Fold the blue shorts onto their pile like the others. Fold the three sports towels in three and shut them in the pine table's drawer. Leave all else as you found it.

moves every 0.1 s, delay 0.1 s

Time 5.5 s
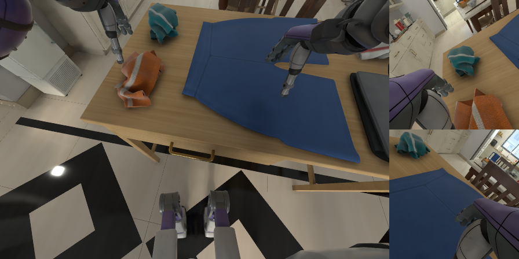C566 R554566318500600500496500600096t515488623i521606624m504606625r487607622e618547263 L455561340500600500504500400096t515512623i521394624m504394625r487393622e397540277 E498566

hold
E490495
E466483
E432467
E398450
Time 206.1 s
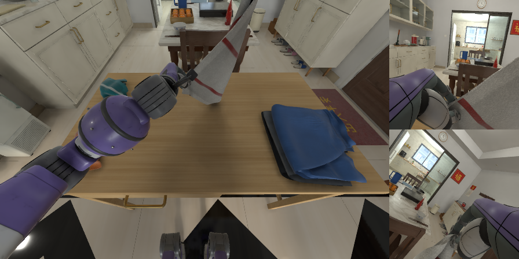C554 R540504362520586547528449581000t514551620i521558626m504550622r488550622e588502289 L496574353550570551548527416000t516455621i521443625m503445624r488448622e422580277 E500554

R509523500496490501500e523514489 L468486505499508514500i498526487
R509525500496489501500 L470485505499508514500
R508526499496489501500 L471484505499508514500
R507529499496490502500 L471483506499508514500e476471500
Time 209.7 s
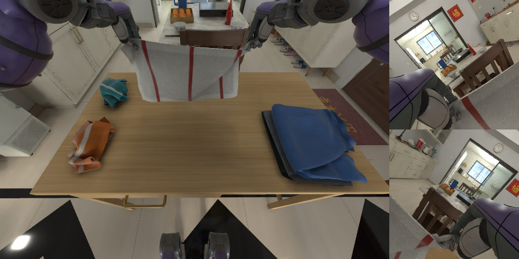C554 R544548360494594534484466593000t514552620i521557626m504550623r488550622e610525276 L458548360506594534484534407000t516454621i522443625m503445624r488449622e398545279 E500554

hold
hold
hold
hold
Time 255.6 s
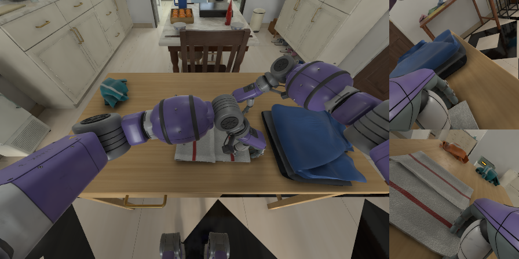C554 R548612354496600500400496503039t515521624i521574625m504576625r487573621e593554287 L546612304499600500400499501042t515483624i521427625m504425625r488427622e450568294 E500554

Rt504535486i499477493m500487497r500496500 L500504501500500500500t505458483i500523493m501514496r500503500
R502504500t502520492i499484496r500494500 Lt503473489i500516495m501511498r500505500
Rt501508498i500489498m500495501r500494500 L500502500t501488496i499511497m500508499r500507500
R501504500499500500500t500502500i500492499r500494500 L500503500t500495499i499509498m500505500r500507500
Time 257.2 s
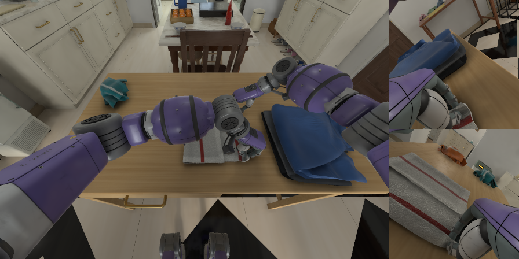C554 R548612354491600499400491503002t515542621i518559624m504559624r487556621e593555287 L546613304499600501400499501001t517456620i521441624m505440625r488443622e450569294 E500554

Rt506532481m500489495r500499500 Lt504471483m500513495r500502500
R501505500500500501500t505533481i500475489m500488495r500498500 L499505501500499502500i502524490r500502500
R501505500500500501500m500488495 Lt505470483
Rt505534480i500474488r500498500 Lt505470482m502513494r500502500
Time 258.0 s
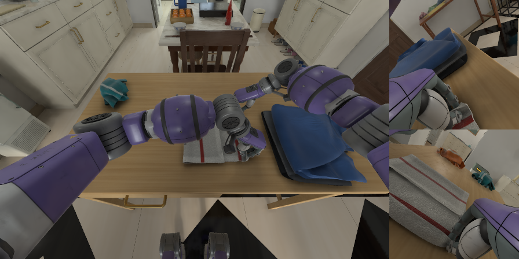C554 R548612354488599500401488503001t516542622i520558625m504557625r487552621e593556287 L546612304497600501400497500000t518457621i522442625m504442625r487446622e451568294 E500554

Rm501487494 Lr500502499
Rt504536479r500499500 Lt503467481
Li497525488r500501500
hold
Rt504536478r500499500 Lt503467480i497526488r500501500
Ri497472487 Lm501514493
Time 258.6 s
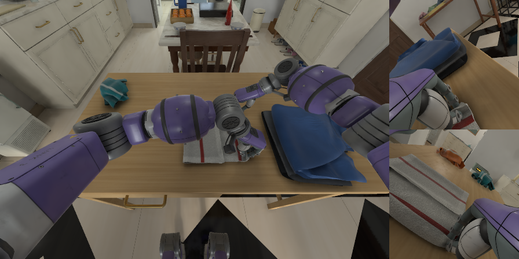C554 R548612354488599500401488503001t517542622i522558626m504557625r487551621e593556287 L546612304497600501400497500000t518457621i522442625m503443625r487448622e451568294 E500554

R501503499 L500502499
R502499499m501486494 L502497499499501502500
R505493499499500500500t504537478 L504491499499501503500t503466480r500501500
R507486499499500501500i497472486r500499500 L507484499500501504500
R508481499500499502500t504538477m502487493 L509481499500501504500i498527487r500501500
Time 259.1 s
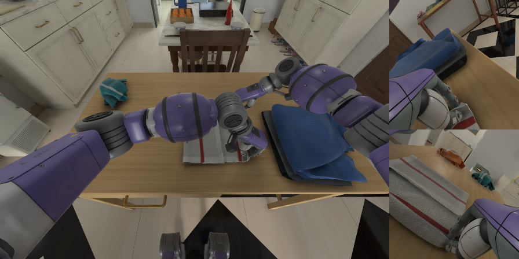C554 R549611353488599500401488503000t517541623i522557626m503556625r487550621e594555286 L547611303495600500400495501000t518457622i521442626m502444625r487448622e452567295 E500554

R509480500i497471486 L512480500500500504500
R511482500500500502500r500499500 L513482501500500504500t503466479i498528487r500501500
R513483500 L515482500500500504500e522480507
R513486499500500502500 L515486500500500504500e519478507
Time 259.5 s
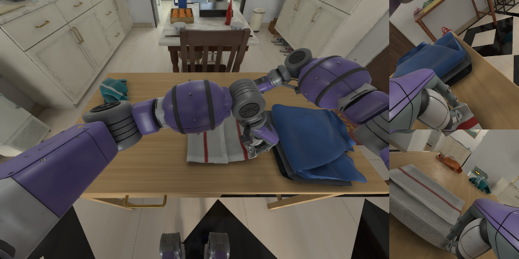C554 R552603353486599500401486502000t518541623i521557626m504555625r487549621e596552285 L551603304489599500401489502000t518456622i521441626m502444625r487449622e459561297 E500554

R511489500500500502500 L512489501500500503500m503514494e516480506
R507495500 L507495501e509488503
Rm500487493 L503498500m502514493r500501500
hold
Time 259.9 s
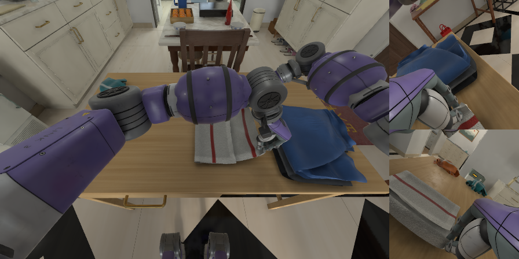C554 R557599353483599499401483503000t518541623i521557626m504555625r487549621e598551284 L555599304485599499401485502000t519457622i521441626m505444626r487450622e465554300 E500554

L500500500i498528486
R500500500t504539476
Rr500499500
R501497500500500499500m503489495 L501498500
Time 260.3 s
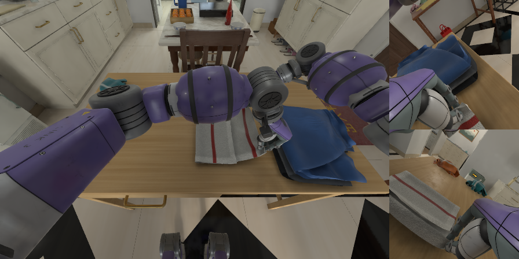C554 R557599353483599499401483503000t517542623i521557626m502552624r487549622e598551284 L556599304485599499401485502000t519457622i521442626m505444626r487450622e465554300 E500554

R503494500500500498500 L503494500500499498500e499494502
R505489500500500497500 L505489500501499496500e498486505
R507486500500500496500m501489494 L506486501501499495500e497483506
R506487500501500496500 L506487501500500496500e498485504
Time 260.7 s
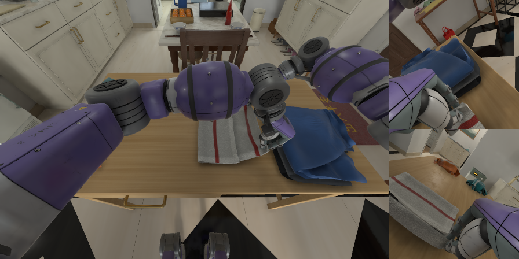C554 R558596353486599499401486503000t518542623i521557627m504553625r487548621e599549284 L557596304489599500401489501000t519457622i522442626m505444626r487450622e465551301 E500554

R505490500i497471485 L505490500500500497500t502465479e499488503
R503495500500500499500 L503495500500500498500e499492502
hold
hold
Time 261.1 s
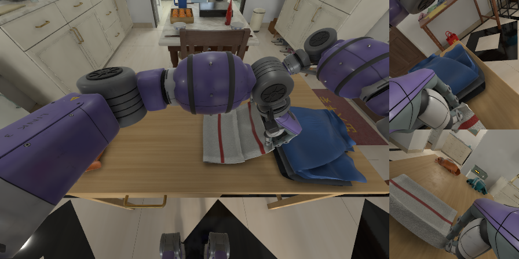C554 R560592353489599500401489503000t518542623i522557627m503552624r487548621e600547284 L559592304493600500400493501000t519457622i522441626m505444626r487450622e465546302 E500554

R500500500
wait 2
B500499500
B500497500
R500500500 B501494500
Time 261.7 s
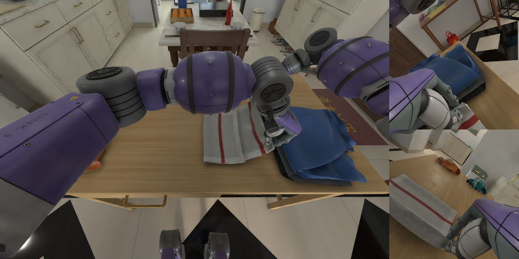C554 R560592353489599500401489503000t518542623i522557627m503552624r487548621e600546284 L559592304493600500400493501000t519457622i522441626m505444626r487450622e465546302 E500554

B501492500
B501490500
B501490500
B501491500
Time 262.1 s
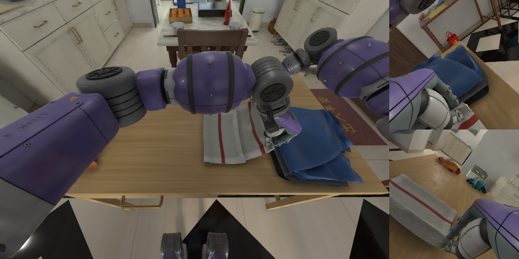C554 R560592353489599500401489503000t518542623i522557627m503552624r487548621e599546284 L559592304493600500400493501000t519457622i522441626m505444626r487450622e464546302 E500554

B501493500
hold
B500498500
hold
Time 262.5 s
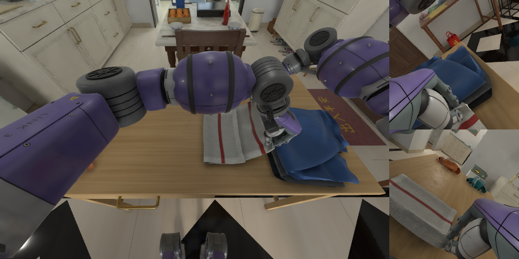C554 R560592353489599500401489503000t518542623i522557627m503552624r487548621e600546284 L559592304493600500400493501000t519457622i522441626m505444626r487450622e464546302 E500554

hold
hold
B500499500
B500498500
B500497500
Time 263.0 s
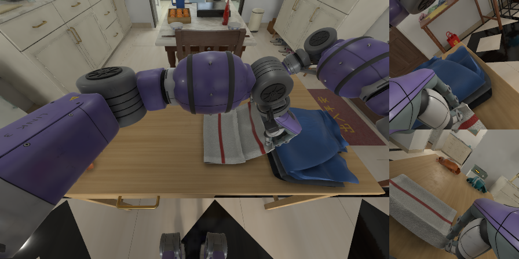C554 R560592353489599500401489503000t518542623i522557627m503552624r487548621e600546284 L559592304493600500400493501000t519457622i522441626m505444626r487450622e465546302 E500554

B500497500
B501497500
B501497500
B500497500
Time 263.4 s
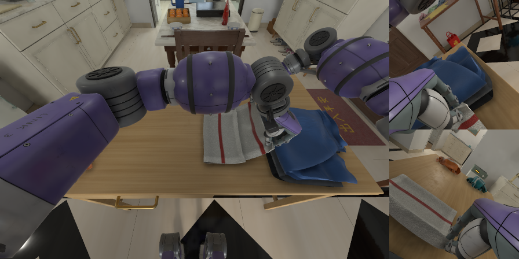C554 R560592353489599500401489503000t518542623i522557627m503552624r487548621e600546284 L559592304493600500400493501000t519457622i522441626m505444626r487450622e464546302 E500554

B500496500
B500496500
B501495500
B501495500
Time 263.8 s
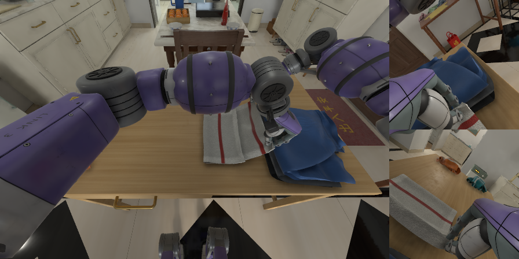C554 R560592353489599500401489503000t518542623i522557627m503552624r487548621e600546284 L559592304493600500400493501000t519457622i522441626m505444626r487450622e465546302 E500554

B501495500
B500495500
B500495500
B500495500
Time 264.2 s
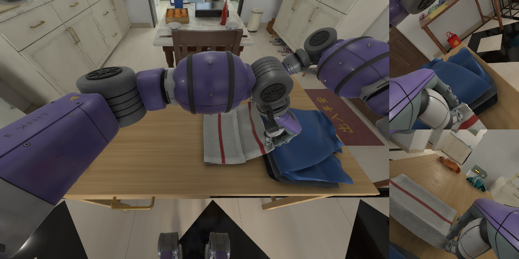C554 R560592353489599500401489503000t518542623i522557627m503552624r487548621e600546284 L559592304493600500400493501000t519457622i522441626m505444626r487450622e464546302 E500554

B501495500
B501494500
B501494500
B500494500
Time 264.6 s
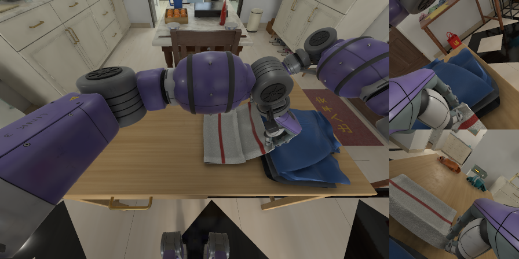C554 R560592353489599500401489503000t518542623i522557627m503552624r487548621e600546284 L559592304493600500400493501000t519457622i522441626m505444626r487450622e465546302 E500554

B500494500
B500494500
B501494500
B501495500
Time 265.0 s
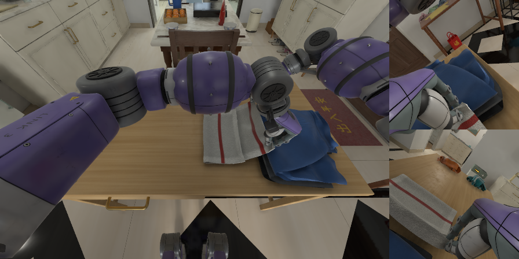C554 R560592353489599500401489503000t518542623i522557627m503552624r487548621e600546284 L559592304493600500400493501000t519457622i522441626m505444626r487450622e465546302 E500554

B501495500
B500495500
B500494500
B501494500
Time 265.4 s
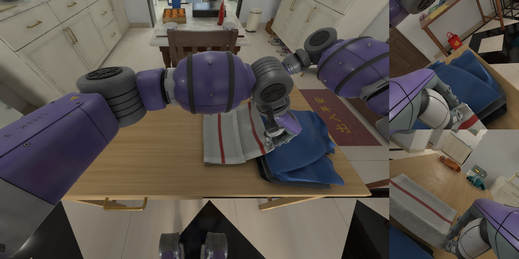C554 R560592353489599500401489503000t518542623i522557627m503552624r487548621e600546284 L559592304493600500400493501000t519457622i522441626m505444626r487450622e465546302 E500554

B501495500
B501496500
B500496500
B500496500
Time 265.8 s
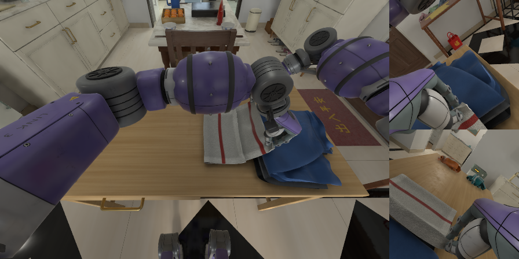C554 R560592353489599500401489503000t518542623i522557627m503552624r487548621e600546284 L559592304493600500400493501000t519457622i522441626m505444626r487450622e464546302 E500554

B500496500
B500496500
B501496500
hold
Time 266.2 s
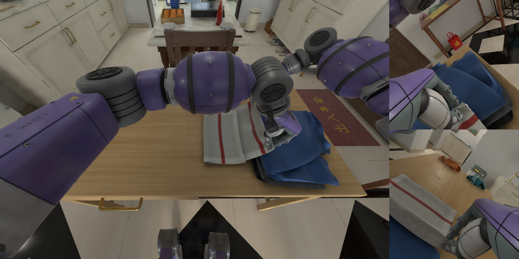C554 R560592353489599500401489503000t518542623i522557627m503552624r487548621e600546284 L559592304493600500400493501000t519457622i522441626m505444626r487450622e464546302 E500554

B500498500
B500498500
B500498500
B500498500
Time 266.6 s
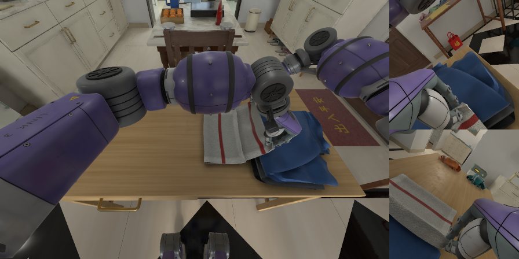C554 R560592353489599500401489503000t518542623i522557627m503552624r487548621e600546284 L559592304493600500400493501000t519457622i522441626m505444626r487450622e465546302 E500554

hold
hold
hold
hold
R494499500500500498500 L495499500500500498500
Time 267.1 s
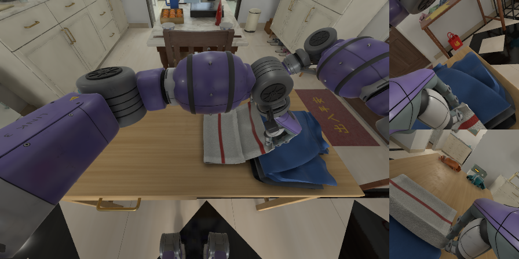C554 R560592353489599500401489503000t518542623i522557627m503552624r487548621e600546284 L559592304493600500400493501000t519457622i522441626m505444626r487450622e464546302 E500554

R488497499500500495500 L489497499500500495500
R480496499500500491500 L481496499500500491500
R476497499501500490500 L477497499500500490500
R474499499501500489500 L475500499500500489500
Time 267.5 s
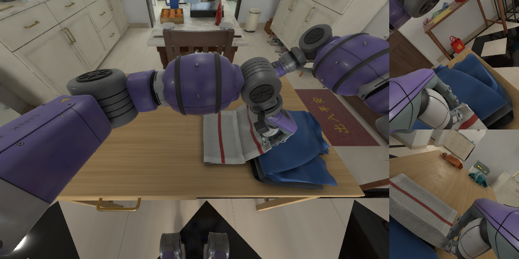C554 R556591353496600500400496503000t518541623i522557626m503552624r487548621e599545285 L555591304499600500400499501000t519457622i522441626m505444626r487450622e458548302 E500554

R474501499500500489500 L476502499500500489500
R474504500500500489500 L476505500500500489500
R475507500500500489500 L477507500500500489500
R476509500500500490500i497471485 L478509500499500490500
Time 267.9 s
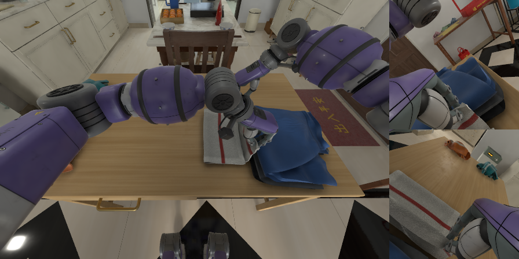C554 R546592352512599500401512503000t518541623i522557626m503552624r487548621e595544289 L546592304515599501401515501000t519456622i522441626m505444626r487450622e441554299 E500554

R477510500500500491500e484496511 L479510500499500491500
R478512500500500493500 L479513500500500493500
R480514500500500493500 L481515500500500494500e475509486
R481516500500500494500 L482517500500500494500
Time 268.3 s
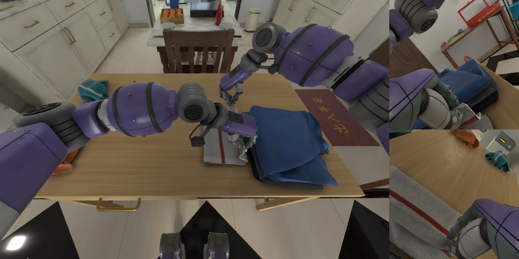C554 R538595352523597500403523503000t518541623i521557626m503552624r487548621e588543293 L539595304527596500404527501000t519456622i522441626m505444626r487450622e428561293 E500554

R482517500501500494500 L483517500500500493500
R486515500501500495500 L487515499500500494500
R490511500500500496500 L491511500
R495506500 L496506500500500499500i497529486
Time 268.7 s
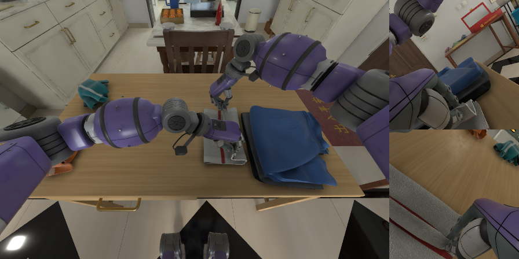C554 R530602352532595501405532503000t518541623i521557626m503551624r487548621e582545296 L531602303536593500407536501000t519456622i522441626m505444626r487450622e420565287 E500554

hold
hold
hold
hold
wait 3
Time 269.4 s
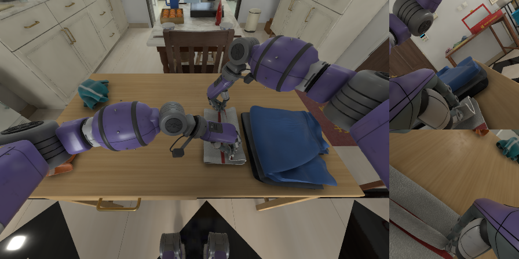C554 R529604352534594500406534503000t518541623i521557626m503551624r487548621e580545297 L530604304537593500407537501000t519456622i522441626m505444626r487450622e419566286 E500554

Rt503536480i498473487m502491496r500501500 Lt501468481i497527487m500513493
R500500500500500501500t500521491i499483493m501497498r500504500 L501500500500501501500t499483492i498517493m499507496r500496500
R500501500500500502500t498501500i500498498m501505501r500508500 L501500500500501502500t496502501i499504498m499500499r500491500
R500501500500500503500t497496501i499500499r500508500 L500501499500500503500t496508502i499501499m499498499
R500501500t496489501i498505499m500510501r500509500 L499502499500500503500t495513502i499497499m500494499r500491500
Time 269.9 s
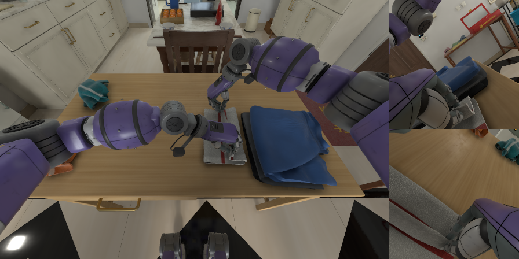C554 R529604352532595500405532503001t518541624i522559627m504555625r487553621e581545297 L530604304535594500407535502002t519459623i522441626m504442626r487445622e419565287 E500554

R500501500500500503500t496493500i499500498m500504500r500504500 L499502499500500503500t496509501i499499499m500498499r500497500
R500502500500500504500t498490500i500505499m500508500r500507500 L499501500500500503500t498511501i500494500m500493500r500493500
R500502500500500505500t500498500i500501500m500501500r500503500 L499501500500500504500t500503500i500497500m500498500r500497500
R499502500500500507500t501494500i500507501m500506500r500508500 L499502499500500507500t501505500i500493500m500493500r500492500
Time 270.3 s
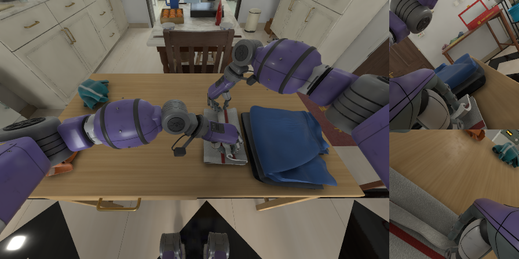C554 R529605352528596500404528503016t514530624i521561625m504563625r487561621e582547296 L530604303531595500405531502019t514471625i521438625m504437625r487437622e420565288 E500554

R498502500500500509500t501499500i500503501m500502500r500504500 L498502499500500510500t501500500i500498500m500498500r500497500
R498503500500500510500t500493500i500508500m500507500r500509500 L497502500500500511500t500506500i500493500m500493500r500493500
R496503500500500511500t500499500i500502500m500501500r500502500 L495502500500500511500t500502500i500498500m500498500r500498500
R494502500500500510500t500494500i500506500m500506500r500506500 L493503499499500510500t500507500i500493500m500493500r500493500
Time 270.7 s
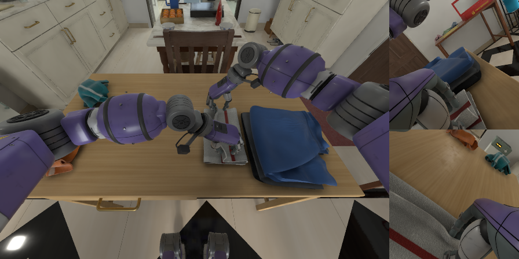C554 R527606352515599500401515503026t515526624i521567626m504568625r487568621e584549294 L528605303518598500402518502028t515475625i521432625m504431625r487431622e423562290 E500554

R492501500500500508500t500499500i500501500m500501500r500501500 L491502500500500509500t500501500i500498500m500499500r500499500
R487501500500500506500t500493500i500507500m500507500r500507500 L486501500500500507500t500505500i500494500m500495500r500495500
R481502500500500504500t500498500i500501500m500501500r500501500 L481500500500500505500t500502500i500498500m500499500r500499500
R475502499500500503500t500494500i500505500m500505500r500505500 L474501499500500504500t500505500i500496500m500496500r500496500e481491495
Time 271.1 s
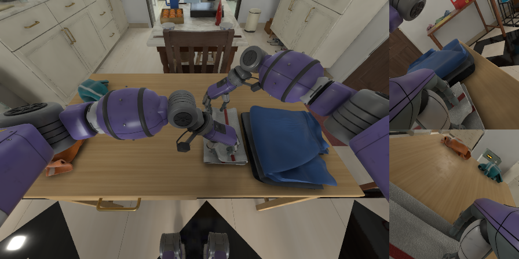C554 R523606352505600500400505503035t515522624i521572626m504572625r487573621e584553293 L523606303507600500400507502037t515479625i521427625m504427625r487427622e424559292 E500554

R471501499500500502500t500498500i500501500m500501500r500501500e486500507 L471501499500500504500t500502500i500499500m500499500r500498500
R472500500500500502500t500496500i500504500m500504500r500504500 L471501500500500503500t500503500i500497500m500497500r500497500
R473499500500500502500t500499500i500502500m500502500r500501500 L472500500500500503500
R476498499500501501500t500498500i500503500m500503500r500503500 L474498500499499502500m500498500r500498500
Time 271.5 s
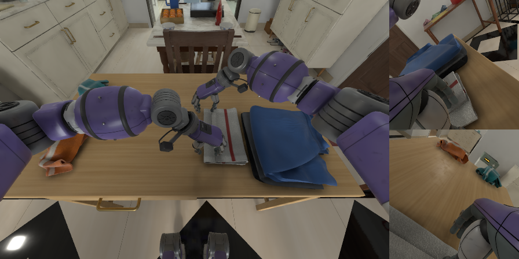C554 R512606352501600500400501503042t515518624i521575626m504575625r487576621e579553295 L512606303502600500400502501043t514482625i521424625m504424625r487424622e416555290 E500554

R479494499500503501500 L476493501500498502500
R481488498501504500500 L478488502500497501500
R483484497501504500500t501499500 L480484501500497500500t501501500m500499500
R486484497500503500500 L484485501
